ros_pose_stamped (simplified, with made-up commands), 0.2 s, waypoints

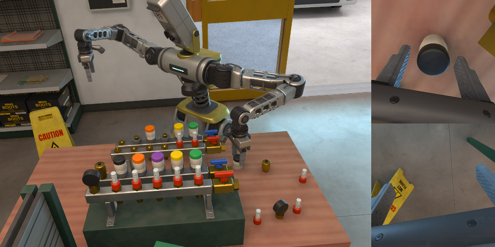R 321 -440 1098, 0 0 -100, 65 76 0, 110. L 210 419 901, 0 0 -100, -50 -87 0, 61. Base. Camera 1109 989 1759, -61 -58 -54, -67 74 -5
right_pose: {position: {x: 0.3208, y: -0.4398, z: 1.0984}, orientation: {x: 0.344, y: 0.939, z: 0.002, w: 0.000}}
right_gripper: {position: 0.1100}
left_pose: {position: {x: 0.2099, y: 0.4188, z: 0.9015}, orientation: {x: -0.967, y: 0.256, z: 0.002, w: 0.002}}
left_gripper: {position: 0.0611}
base: {forward: 0.0000, left: 0.0000, turn_left: 0.000}

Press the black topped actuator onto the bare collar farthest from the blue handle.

right_pose: {position: {x: 0.3207, y: -0.4399, z: 1.0984}, orientation: {x: 0.344, y: 0.939, z: 0.001, w: 0.000}}
left_pose: {position: {x: 0.2096, y: 0.4185, z: 0.8827}, orientation: {x: -0.967, y: 0.256, z: 0.001, w: 0.002}}
